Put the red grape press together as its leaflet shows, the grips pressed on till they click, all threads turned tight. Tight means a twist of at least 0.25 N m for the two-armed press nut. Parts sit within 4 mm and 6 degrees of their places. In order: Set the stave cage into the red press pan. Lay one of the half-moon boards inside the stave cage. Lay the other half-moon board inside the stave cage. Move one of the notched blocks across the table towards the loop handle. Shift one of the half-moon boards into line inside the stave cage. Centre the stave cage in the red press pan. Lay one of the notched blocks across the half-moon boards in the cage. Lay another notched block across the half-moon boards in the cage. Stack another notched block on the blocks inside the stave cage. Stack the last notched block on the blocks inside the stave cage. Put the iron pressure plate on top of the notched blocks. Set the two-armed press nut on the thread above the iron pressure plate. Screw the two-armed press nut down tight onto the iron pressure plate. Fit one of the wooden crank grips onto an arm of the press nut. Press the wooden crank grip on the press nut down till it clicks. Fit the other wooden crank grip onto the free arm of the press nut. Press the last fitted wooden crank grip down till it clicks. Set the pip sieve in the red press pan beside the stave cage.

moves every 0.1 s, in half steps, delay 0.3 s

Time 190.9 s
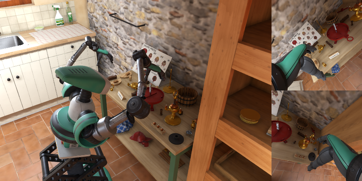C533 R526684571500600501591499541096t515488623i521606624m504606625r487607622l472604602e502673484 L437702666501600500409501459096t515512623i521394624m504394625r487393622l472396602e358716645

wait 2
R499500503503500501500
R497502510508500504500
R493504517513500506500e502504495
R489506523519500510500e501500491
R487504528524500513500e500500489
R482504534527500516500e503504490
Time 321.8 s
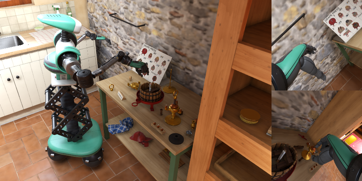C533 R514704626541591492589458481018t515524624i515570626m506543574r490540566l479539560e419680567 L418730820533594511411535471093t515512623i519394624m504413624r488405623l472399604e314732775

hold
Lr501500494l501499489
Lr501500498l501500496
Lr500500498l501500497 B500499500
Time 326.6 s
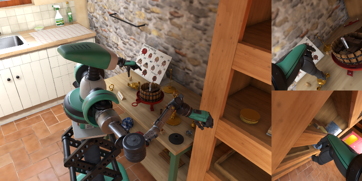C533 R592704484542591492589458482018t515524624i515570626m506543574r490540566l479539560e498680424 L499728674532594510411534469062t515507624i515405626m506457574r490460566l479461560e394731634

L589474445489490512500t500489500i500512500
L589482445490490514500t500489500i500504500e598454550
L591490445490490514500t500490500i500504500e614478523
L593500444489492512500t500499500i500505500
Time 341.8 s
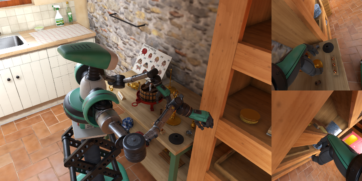C533 R592704484542591492589458482018t515524624i515570626m506543574r490540566l479539560e498680424 L545733569494600498414496551055t515488624i524418625m506418625r490460566l479461559e466723629

L555564434502490495500
L555566434502492495500
L552568437502494495500
L536568458502496495500
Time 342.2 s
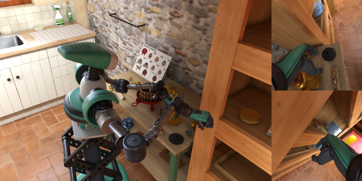C533 R592704484542591492589458482018t515524624i515570626m506543574r490540566l479539560e498680424 L557747554497600499411498545055t515488624i524418625m506418625r490460566l479461559e472725616

L519562481
L507540495499498498500
hold
hold
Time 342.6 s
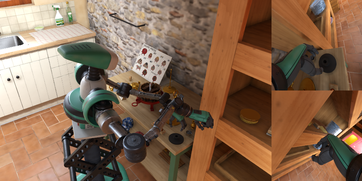C533 R593704484541591492589458482018t515524624i515570626m506543574r490540566l479539560e498680424 L566761543499600501409499541055t515488624i524418625m506418625r490460566l479461559e477725603

hold
hold
hold
hold
L499500503
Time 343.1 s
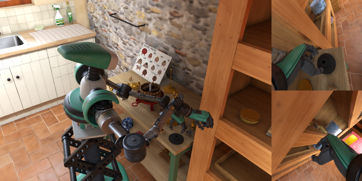C533 R592704484542591492589458482018t515524624i515570626m506543574r490540566l479539560e498680424 L567764542500600500409500541055t515488624i524418625m506418625r490460566l479461559e476727601

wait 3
L504520499
L505544496
L505558496
L502558499
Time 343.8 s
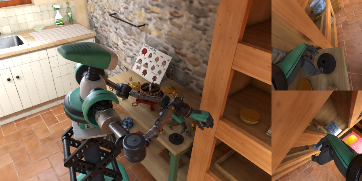C533 R592704484542591492589458482018t515524624i515570626m506543574r490540566l479539560e498680424 L567765543500600500409500541055t515488624i524418625m506418625r490460566l479461559e476727601

L500546500
L499530498
L500514500
L498506501
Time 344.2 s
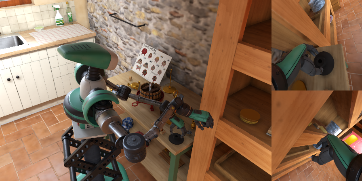C533 R593704484541591492589458482018t515524624i515570626m506543574r490540566l479539560e498680424 L568777542500600500409500541055t515488624i524418625m506418625r490460566l479461559e475729599

hold
Lt500497500i500503500m500502500
Lt500494500i500505500m500504500
Li500505500
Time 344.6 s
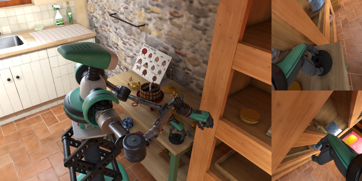C533 R592704484542591492589458482018t515524624i515570626m506543574r490540566l479539560e498680424 L568780542500600500409500541055t515488624i524418625m506418625r490460566l479461559e474729598

Lt500496500i500505500m500504500
Lt500496500i500505500m500504500
Lm500504500
Lt500496500i500504500m500504500
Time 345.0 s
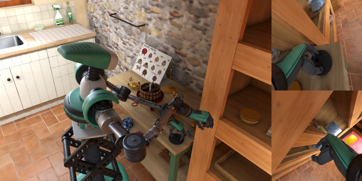C533 R592704484542591492589458482018t515524624i515570626m506543574r490540566l479539560e498680424 L568779542500600500409500541047t515484624i524422625m506421625r490460566l479461559e474730598

Lt500496500i500504500m500504500
Lt500496500i500504500m500504500
Lt500496500i500504500m500504500
Lt500501500i500505500m500504500
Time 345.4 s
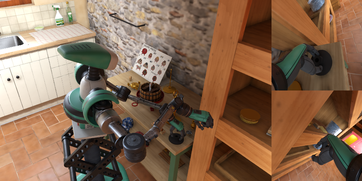C533 R592704484542591492589458482018t515524624i515570626m506543574r490540566l479539560e498680424 L568779542500600500409500541040t515481624i524426625m506426625r490460566l479461559e474730598

Lm500499500
Lt500493499i499502500m500502500
Lt501479495i499507498m500507497r500500498l500500498
Lt503469490i498513496m500513495r500500497
Lt503468490i498515496m500514495r500500497l501500497
Lt503469490i498516496m500514495r500500497
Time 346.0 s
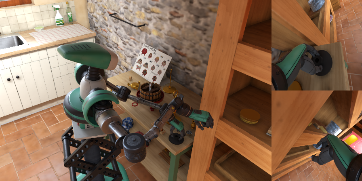C533 R592704484542591492589458482018t515524624i515570626m506543574r490540566l479539560e498680424 L568779542500600500409500541035t515479624i524429626m506430625r490460566l479461559e474730598

Lr500500497l501499498
Lr500500497l500500498
Lr500500497l500500498
hold
L500498500r500499497l500499498
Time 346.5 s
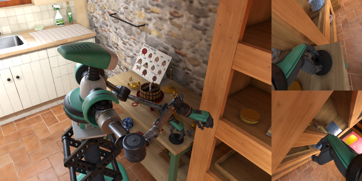C533 R592704484542591492589458482018t515524624i515570626m506543574r490540566l479539560e498680424 L568779542500600500409500541032t515477624i524430625m506430625r490460561l479460555e474730598

L502482499
L500460500
L498424501m499515495r499499499l500499498
L490400508
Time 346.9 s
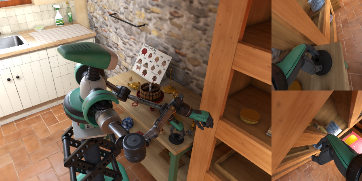C533 R592704484542591492589458482018t515524624i515570626m506543574r490540566l479539560e498680424 L567779542500600500409500540032t515477624i524430625m506430625r490460558l479460553e474730598

L475394519500502500500e504484541
L457406530r500499499e493492553
L443420541500502500500e479500560
L433432549
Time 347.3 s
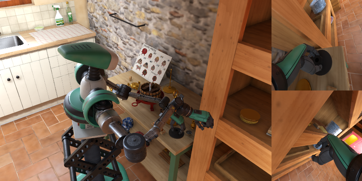C533 R593704484541591492589458482018t515524624i515570626m506543574r490540566l479539560e498680424 L566764543500600500409500541032t515477624i524430625m505430625r490459557l478459551e475728601

L426444556500502500500
L421456558
L418464561501504502500
L418470563
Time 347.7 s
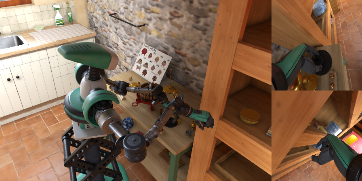C533 R593704484541591492589458482018t515524624i515570626m506543574r490540566l479539560e498680424 L553748553501600500409501542032t515477624i524430625m505430625r490458556l478459551e471728614

L421472566
L425472571498502501500
L434472578
L443472586501502502500
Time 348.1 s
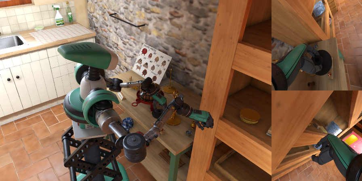C533 R593704484541591492589458482018t515524624i515570626m506543574r490540566l479539560e498680424 L536742566501600500410501543032t515477624i524430625m505430625r490458556l478459551e460730627

L453472591501502502500
L464470595500504500500
L476470600
L487470602
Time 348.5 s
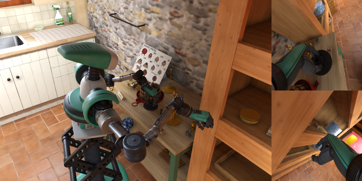C533 R593704484542591492589458482018t515524624i515570626m506543574r490540566l479539560e498680424 L523737583501600500410501545032t515477624i524430625m505430625r490458556l478459551e444727640

L500472602501502502500
L508474601
L514474601500502500500
L519474602
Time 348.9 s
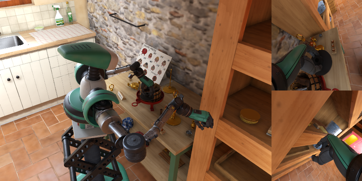C533 R592704484542591492589458482018t515524624i515570626m506543574r490540566l479539560e498680424 L519731604501600500411501546032t515477624i524430625m505430625r490458556l478459551e430719650

L523474600500502500500
L522476598
L522476598502502499500
L521482595
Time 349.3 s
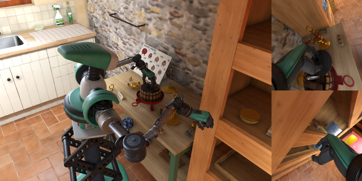C533 R593704484541591492589458482018t515524624i515570626m506543574r490540566l479539560e498680424 L522727626501600499412501548032t515477624i524430625m505430625r490458556l478459551e426713654

L513506567
L506530536
L500526513
L499506503
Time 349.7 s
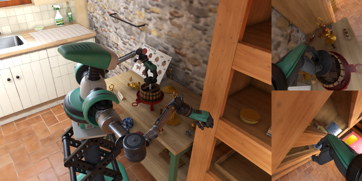C533 R593704484541591492589458482018t515524624i515570626m506543574r490540566l479539560e498680424 L527724647501600499413501549032t515477624i524430625m505430625r490458556l478459551e430710655

hold
hold
hold
hold
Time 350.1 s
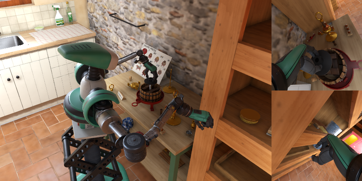C533 R593704484541591492589458482018t515524624i515570626m506543574r490540566l479539560e498680424 L527728650501600500413501549032t515477624i524430625m505430625r490458556l478459551e430711655

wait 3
L499494496
hold
L499494498
Lt502470490r500499500
hold
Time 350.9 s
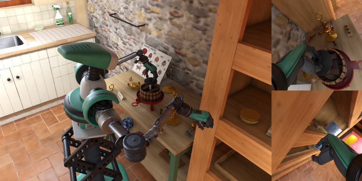C533 R593704484541591492589458482018t515524624i515570626m506543574r490540566l479539560e498680424 L527728649501600500413501549032t515477624i524430625m505430625r490458556l478459551e430711655

hold
L499500498501500497500
L499506496
L497508499501500497500
L497508499
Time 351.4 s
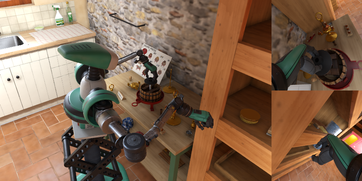C533 R593704484541591492589458482018t515524624i515570626m506543574r490540566l479539560e498680424 L527728649502600500413502549032t515477624i524430625m505430625r490457556l478459551e430711655

L497510499
L499514498
L500524500
L500536500
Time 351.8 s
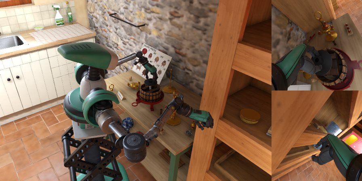C533 R593704484541591492589458482018t515524624i515570626m506543574r490540566l479539560e498680424 L527731649503600501413502549032t515477624i524430625m505430625r490457556l478459551e428712655

L497538499
L497532499
L499522498
L499512498
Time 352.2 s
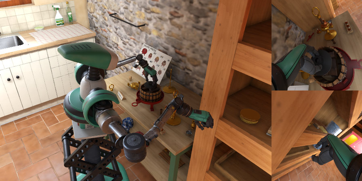C533 R593704484541591492589458482018t515524624i515570626m506543574r490540566l479539560e498680424 L527739649503600501413502549032t515477624i524430625m505430625r490457556l478459551e427714654

L499504498
hold
hold
L498494501
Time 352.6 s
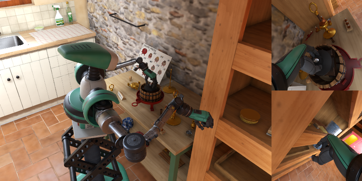C533 R593704484541591492589458482018t515524624i515570626m506543574r490540566l479539560e498680424 L527743649503600501413502549032t515477624i524430625m505430625r490457556l478459551e426716653

hold
hold
L499498498t501477494i499512497m500511496
Lt500492499i500504499m500504499
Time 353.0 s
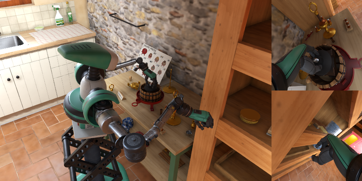C533 R593704484541591492589458482018t515524624i515570626m506543574r490540566l479539560e498680424 L527743649503600501413502549032t515477624i524430625m505430625r490457556l478459551e426716653

Lt500501500i500499500m500499500
Lt500501500i500498500m500499500
Lt500501500i500498500m500498500
Lt500501500i500498500m500498500
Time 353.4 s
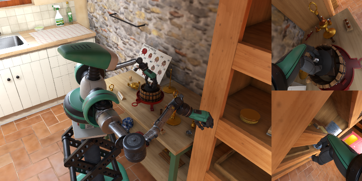C533 R593704484542591492589458482018t515524624i515570626m506543574r490540566l479539560e498680424 L527743649503600501413502548034t514478625i524430625m505430626r490457556l478459551e426716653

Lt501505500i500495500m500495500r500501501l500501501
Lt501506500i500494500m500494500r500500503l501503503
Lt501504500m501495500r500501504l500501504
Lr500503504l500501503
L500498500r500503504l500500505
L500486500r500502504
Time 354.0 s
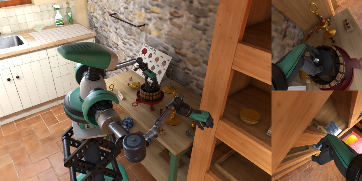C533 R592704484542591492589458482018t515524624i515570626m506543574r490540566l479539560e498680424 L527743649503600501413502549045t515483625i524423626m505424626r490458557l478460552e426716653

L500468500r500500502l501500504
L500444500r500500502
L500426500t500502500i500498500m500498500
L500430500r500500502
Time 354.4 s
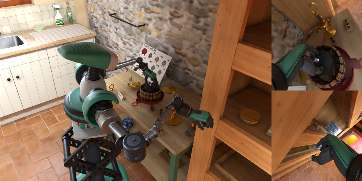C533 R592704484541591492589458482018t515524624i515570626m506543574r490540566l479539560e498680424 L527742649503600501413502549049t515485625i524421625m506421626r490461563l478461558e426715653

L500446500r500499501
L498470501r500499501
hold
L500498500
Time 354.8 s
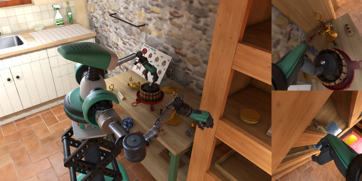C533 R592704484542591492589458482018t515524624i515570626m506543574r490540566l479539560e498680424 L527729649503600501413502549051t515486625i524420625m506420626r490461565l479461559e429711655

hold
B500500499
B504499492
B510497478
B518494461
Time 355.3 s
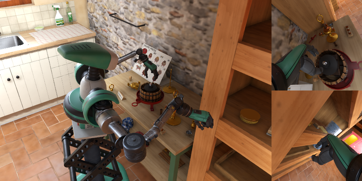C533 R592704484542591492589458482018t515524624i515570626m506543574r490540566l479539560e498680424 L527725649503600501413502549052t515487625i524420625m506420626r490460566l479461560e430710655

B524491448
B529490438
B531489432
B532488429
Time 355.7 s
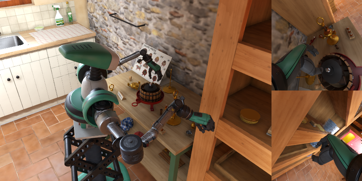C533 R592703474541590489587457477018t515524624i515570626m506543574r490540566l479539560e495680420 L538725643504600500416503554052t515487625i524420625m506420626r490460566l479461560e442710655

B531488431
B528489436
B524491446
B518493459
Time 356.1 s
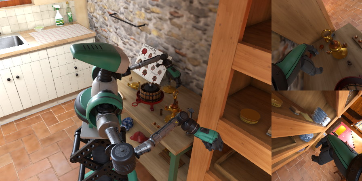C533 R592704442538591482581458460018t515524624i515570626m506543574r490540566l479539560e486680408 L572725618503600500428502569052t515487625i524420625m506420626r490460566l479461560e480710649

B511496475
B504499490
hold
hold
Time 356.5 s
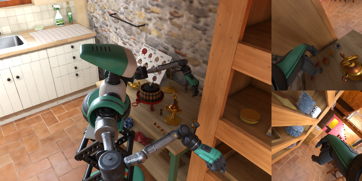C533 R587705415534591476574458447018t515524624i515570626m506543574r490540566l479539560e475680400 L596725592503600500441502580053t515487625i524420625m506419626r490460566l479461560e509710639

hold
hold
hold
hold
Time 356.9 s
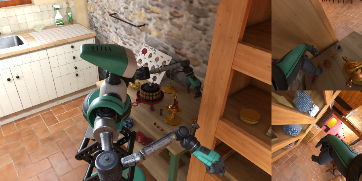C533 R585704413534591475573458446018t515524624i515570626m506543574r490540566l479539560e474680399 L597725590503600499442502581053t515487625i524420625m506419626r490460566l479461560e512710637

hold
L517514511500494500500
L538530523500488500500
L553542530500478500500
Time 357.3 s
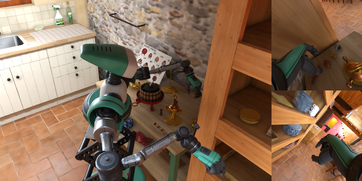C533 R585704413534591475573458446018t515524624i515570626m506543574r490540566l479539560e474680399 L597725590503600499442502581053t515487625i524420625m506419626r490460566l479461560e512710637

L563548535500468500500
L565550539501466502500
L565550539501464502500
L566550538502464499500
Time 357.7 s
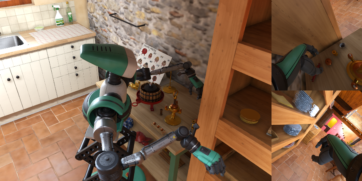C533 R585704413534591475573458446018t515524624i515570626m506543574r490540566l479539560e474680399 L606732595502600500432502574053t515487625i524420625m506419626r490460566l479461560e515712634

L566552538502464499500
L567552540500464500500
L566550538500464500500
L565552539502464499500
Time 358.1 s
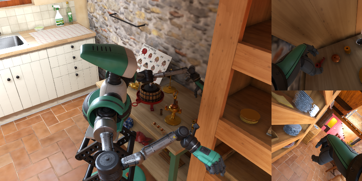C533 R585704413534591475573458446018t515524624i515570626m506543574r490540566l479539560e474680399 L618742602501600500417501556053t515487625i524420625m506419626r490460566l479461560e519714630

L559556536502466499500
L540558524501476497500
L521554512501488497500
L508534506
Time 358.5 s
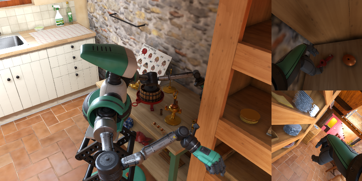C533 R585704413534591475573458446018t515524624i515570626m506543574r490540566l479539560e474680399 L634755612499600500405499530053t515487625i524420625m506419626r490460566l479461560e529713619

hold
L500500500
hold
hold
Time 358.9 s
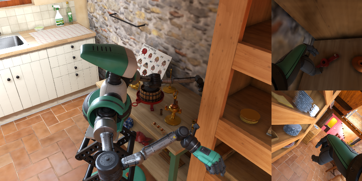C533 R585704413534591475573458446018t515524624i515570626m506543574r490540566l479539560e474680399 L638764614500600500402500522053t515487625i524420625m506419626r490460566l479461560e532713615

L500500500500498500500
L500502500
L501520497
L501542497
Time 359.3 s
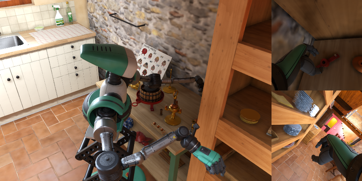C533 R585704413534591475573458446018t515524624i515570626m506543574r490540566l479539560e474680399 L638764614500600500402500522053t515487625i524420625m506419626r490460566l479461560e531713615

L501554497500498500500
L502556499
L500546500
L499530498
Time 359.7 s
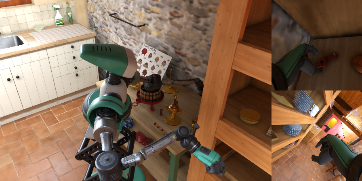C533 R585704413534591475573458446018t515524624i515570626m506543574r490540566l479539560e474680399 L638770614500600500402500521053t515487625i524420625m506419626r490460566l479461560e532714614

L500514500
hold
hold
Lt500497500i499503500m500504500
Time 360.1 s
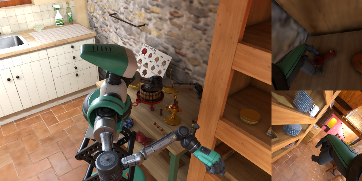C533 R585704413534591475573458446018t515524624i515570626m506543574r490540566l479539560e474680399 L638779614500600500402500520053t515487625i524420625m506419626r490460566l479461560e534715610

Lt500495500i499505500m500506500
Lt500495500i500505500
Lt500495500i500505500m500506500
Lt500496500i500505500m500506500
Lt500496500i500505500m500506500
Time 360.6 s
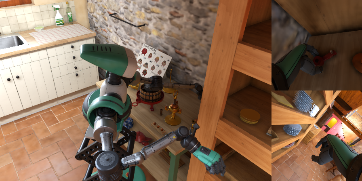C533 R585704413534591475573458446018t515524624i515570626m506543574r490540566l479539560e474680399 L639779614500600500402500520045t515484625i523423626m506424626r490460566l479461560e534714609

Lt500496500i500505500m500506500
Lt499500500i500505500m500501500
Li500506500
Lt500493498i500503499m500505498
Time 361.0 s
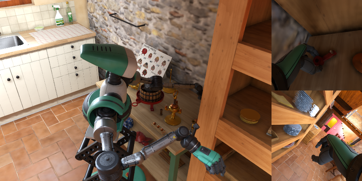C533 R585704413534591475573458446018t515524624i515570626m506543574r490540566l479539560e474680399 L639779614500600500402500520034t515479625i524430626m506431626r490460566l479461560e534714609

Lt501483496i499505498m500509497r500500497l500500498
Lt502482496i499505498
Lt502481496i499507498m499509497r500500497l501500497
Lt502480495i499508498r500500497
Lr500500497l501499497
